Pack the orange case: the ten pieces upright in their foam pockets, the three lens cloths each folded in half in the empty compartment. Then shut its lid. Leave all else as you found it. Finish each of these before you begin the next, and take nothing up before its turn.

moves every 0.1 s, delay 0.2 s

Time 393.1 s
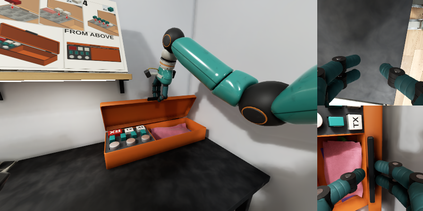C515 R503525373478586547464448578013t500484645i512514646m488515646e562520302 L440560267494599512542514410026t500522645i512478646m488479646e385496214 E475515

R506509487504500503500
R506509487505500503500
R506510487505500502500
R506510488504500502500
R506511489504500502500
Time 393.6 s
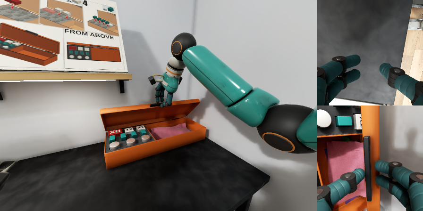C515 R506530365474580555466440572013t500484646i512514646m488515646e569530295 L440560267494599512542514410026t500522645i512478646m488479646e385496214 E475515

R505512489505500502500
R505512489506500503500
R505512489506500503500
R504513490505500502500
R504514491505500503500
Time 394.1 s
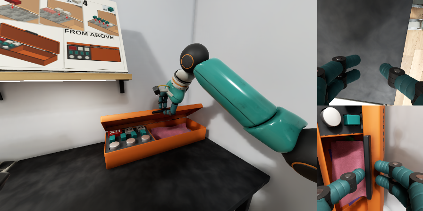C515 R509536359471573562469431566014t500484646i512514646m488515646e577539286 L440560267494599512542514410026t500522645i512478646m488479646e385496214 E475515

R504514491506501503500
R504514491506501503500
R504514492505500503500
R504515493505500502500
R503515493505500502500
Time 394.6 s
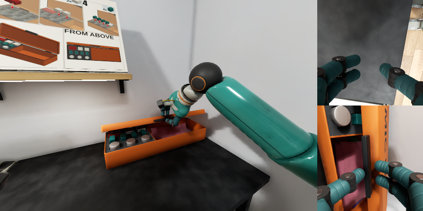C515 R512544354468564569474423559014t500484646i512514646m488515646e583547275 L440560267494599512542514410026t500522645i512478646m488479646e385496214 E475515

R503515494504500502500
R503515494504500502500t500502499
R503516494504500502500
R502515495503500502500t500501500
R501509497502500501500t500499500
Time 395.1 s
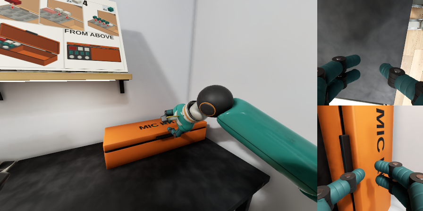C515 R513552351465557575476418552013t500485645i512514646m488515646e588552264 L440560267494599512542514410026t500522645i512478646m488479646e385496214 E475515

hold
hold
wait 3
R500500501
hold
hold
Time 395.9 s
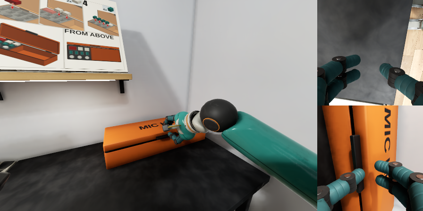C515 R514555350464554576477416550014t500484645i512514646m488515646e589552262 L440560267494599512542514410026t500522645i512478646m488479646e385496214 E475515

hold
R500496501497500498500t500504500i500495500m500495500
R500493501494500497500
R499490502491500496500t500504500
R499489503489500494500t500504500i500495500m500495500
R498491504488500494500t500504500i500495500m500495500
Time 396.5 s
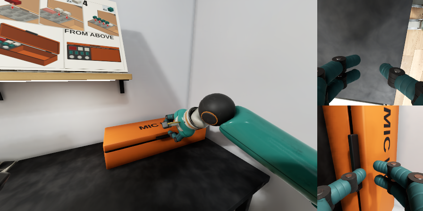C515 R514553350466560572475420555007t500487645i512511646m488511647e587550268 L440560267494599512542514410026t500522645i512478646m488479646e385496214 E475515

R497496504487500494500t500504500i500495500m500495500
R497498506487499494500t500504500m500496500
R496498508487499494500t500501500i500499500m500499500
R495499509487500494500t500507496i500494497m500494497
R495499509488500494500t500517491i500486493m500486493
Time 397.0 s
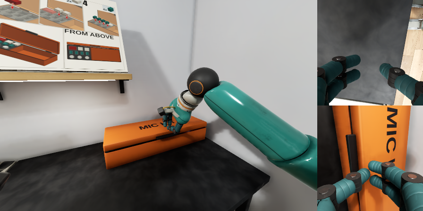C515 R513550352474579556467438571000t500493645i512505647m488505647e578543282 L440560267494599512542514410026t500522645i512478646m488479646e385496214 E475515

R496500509488500494500t500526484i500479488m500479488
R496500508487500494500t500519489i500484492m500484492
R496501507487500494500t500512493i500489495m500490495
R497504506488500494500t500505497i500495498m500495498
R497507505488500494500t500499500i500499500m500501500
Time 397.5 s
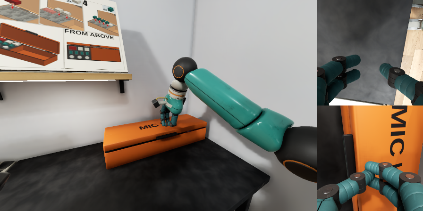C515 R511550357484592535461461584000t500498643i512501645m488501645e568533293 L440560267494599512542514410026t500522645i512478646m488479646e385496214 E475515

R498508505488500495500t500497501i500501501m500502501
R498507504490500496500
R499505502493500497500i500501500
R499503501497500498500
hold
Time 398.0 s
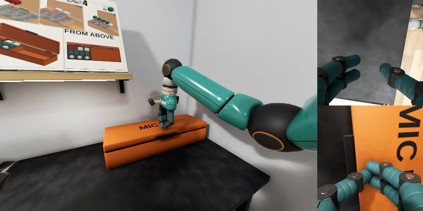C515 R510554359493599514458484590000t500494644i512503646m488503646e560525299 L440560267494599512542514410026t500522645i512478646m488479646e385496214 E475515

R500500500
hold
hold
R501502500
R500504500i500499500
R500504500m500499500
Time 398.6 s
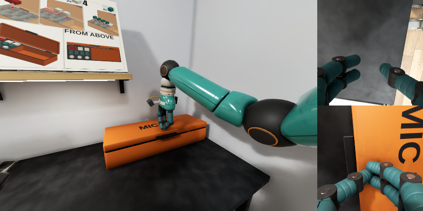C515 R510555359494599513458486590000t500495644i512503646m488504646e560525299 L440560267494599512542514410026t500522645i512478646m488479646e385496214 E475515

R500504500
R500506500
R500507500t500510495i500492496m500492496
R500508500t500520488i500483490m500483490
R500509500t500525483i500478487m500479487
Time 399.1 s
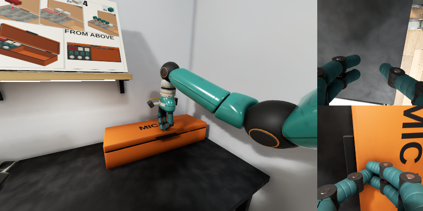C515 R510556359494599513458485590000t500495643i512503646m488503646e560526299 L440560267494599512542514410026t500522645i512478646m488479646e385496214 E475515

R500509499t500523484i500480488m500480488
R501508498t500521486i500481489m500481489
R501508498m500482490
hold
hold
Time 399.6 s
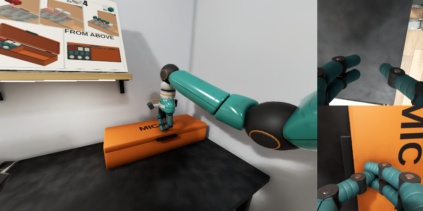C515 R509558359494599514458485590000t500500641i512500644m488500644e560526298 L440560267494599512542514410026t500522645i512478646m488479646e385496214 E475515

R501508498
R501509498t500518488i500483491m500484491
R501510498t500512492i500488494m500489494
R501511498t500506496i500493497m500494497
Rt500501499i500498500m500499500
Rt500495502i500504503m500504503
R501511498t500501500i500500501m500500501
Rt500512494i500491496m500491496
Rt500522486i500483490m500483490
